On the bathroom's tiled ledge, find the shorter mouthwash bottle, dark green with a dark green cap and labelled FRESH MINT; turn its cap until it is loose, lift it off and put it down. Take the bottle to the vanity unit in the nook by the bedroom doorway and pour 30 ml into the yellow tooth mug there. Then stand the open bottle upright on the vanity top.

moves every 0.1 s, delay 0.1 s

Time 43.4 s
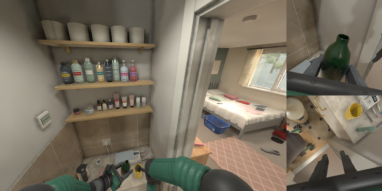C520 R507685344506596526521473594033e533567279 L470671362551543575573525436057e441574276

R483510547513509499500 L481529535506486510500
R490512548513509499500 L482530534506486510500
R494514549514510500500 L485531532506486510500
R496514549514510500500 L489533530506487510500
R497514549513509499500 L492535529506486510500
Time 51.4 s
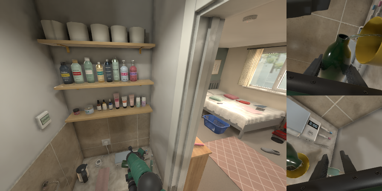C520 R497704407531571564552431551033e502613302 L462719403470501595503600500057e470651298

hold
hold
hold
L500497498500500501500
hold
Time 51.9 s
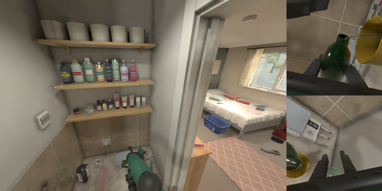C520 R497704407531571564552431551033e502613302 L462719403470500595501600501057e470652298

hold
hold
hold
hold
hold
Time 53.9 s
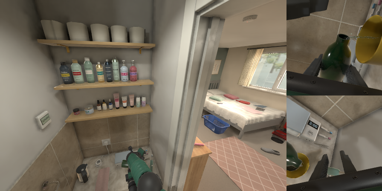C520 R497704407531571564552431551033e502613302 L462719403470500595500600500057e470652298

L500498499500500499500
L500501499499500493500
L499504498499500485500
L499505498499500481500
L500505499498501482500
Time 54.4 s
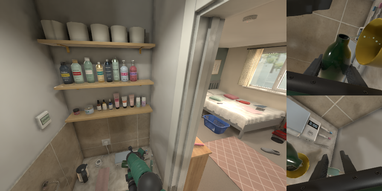C520 R497704407531571564552431551033e502613302 L462720403470504595510599500057e469651299

L500502499499501488500
hold
hold
hold
hold
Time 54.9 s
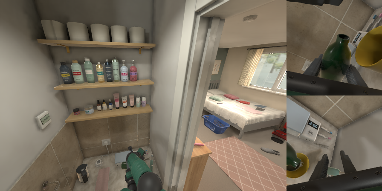C520 R497704407531571564552431551033e502613302 L462722403472510596528596498057e467648300

hold
hold
hold
hold
hold
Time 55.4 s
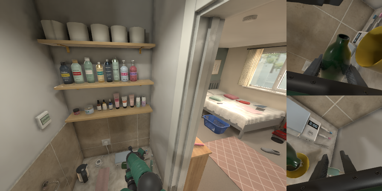C520 R497704407531571564552431551033e502613302 L462722403472510596528596498057e467648300

hold
hold
hold
hold
L500499499499500496500
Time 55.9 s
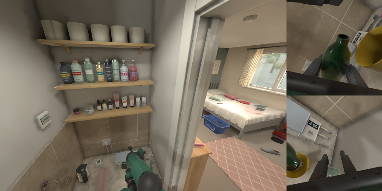C520 R497704407531571564552431551033e502613302 L462722403472510596528596498057e467648300

L500500499499500492500
L499500499499500488500
L498501498498500485500
L498500499498500483500
L498498499498500482500
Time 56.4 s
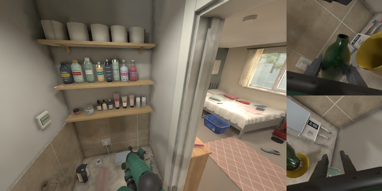C520 R497704407531571564552431551033e502613302 L462723403474516595543590496057e464644301

L495492499498500482500
L493487499498500482500
L492487498498500482500
L492491497499500482500
L493499495499500482500
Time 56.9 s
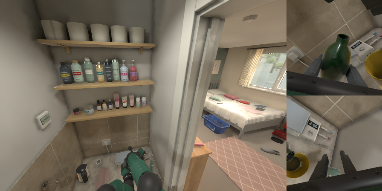C520 R497704407531571564552431551033e502613302 L459719403482528594573568494057e454631304

L493507493498500482500
L493509492499500482500
L494510491499500482500e473505500
L494510491499500481500
L494510491498501481500
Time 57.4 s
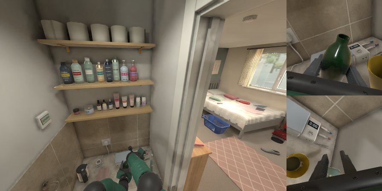C520 R497704407531571564552431551033e502613302 L456724400492535593591540493057e441631304

L494510491498501482500
L494510490499500482500
L494512491499500482500
L494514492499500483500
L496518494499501489500
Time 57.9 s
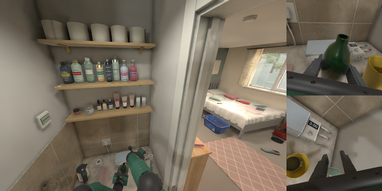C520 R497704407531571564552431551033e502612302 L453730396503538593599511492057e431634302

L499519496500501495500
L500514498
L501508499
L501504499
L501502498
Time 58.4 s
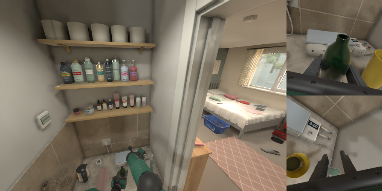C520 R497704407531571564552431551033e503613302 L452739395508537592600500491057e427644301

hold
hold
hold
L501500499500500500523
hold
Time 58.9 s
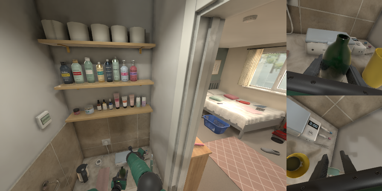C520 R497704407531571564552431551033e503613303 L452739395508537592600500492057e427644301

R501497495 L500499493
R501495491e502493499 L499495486
R501493487e504488498 L499493477
R502491484e502486496 L499492471
R501491481e501485494 L498491468
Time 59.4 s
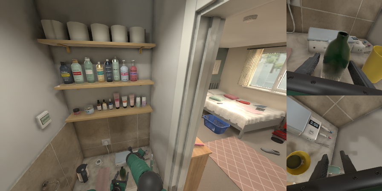C520 R497703403531570564552431551033e503607300 L451739388508538592600500492080e425640300

R501491481e500485493 L498490466
R502491481e502485494 L498487462500500500500
R502491481e504485495 L497483459
R501492482e506487496 L498481460
R501492484e504489496 L498482464
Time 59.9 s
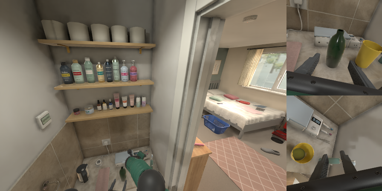C520 R497699394530570564552431551033e504598297 L449733368508538592600500492080e419632299

R502494488e503492497 L499486472
R501496491e503495499 L499489480
R501498495e503499501 L500493490
R502498498e502501502 L501497496
hold
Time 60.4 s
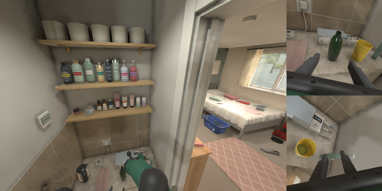C520 R497697390531570564552431551033e505595296 L448727358508538592600500492080e416628298

hold
hold
hold
hold
L502499500
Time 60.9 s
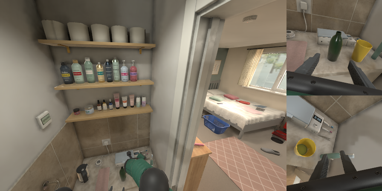C520 R498697390531571564552431551033e505595296 L448727358508538592600500492080e416628298

R502498499
hold
hold
hold
R501499499
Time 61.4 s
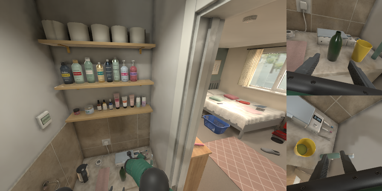C520 R498697390531571564552431551033e505595296 L449728358508538592600500492080e416629298

hold
hold
hold
hold
hold
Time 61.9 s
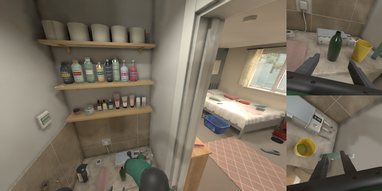C520 R498697390531571564552431551033e505595296 L449728358508538592600500492080e416628298

hold
hold
hold
hold
hold
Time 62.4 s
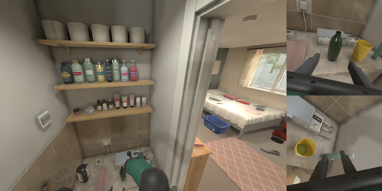C520 R498697390531571564552431551033e505595296 L449728358508538592600500492080e416628298

hold
hold
hold
hold
hold
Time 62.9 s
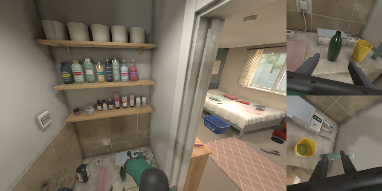C520 R498697390531571564552431551033e505595296 L449728358508538592600500492080e416628298

done
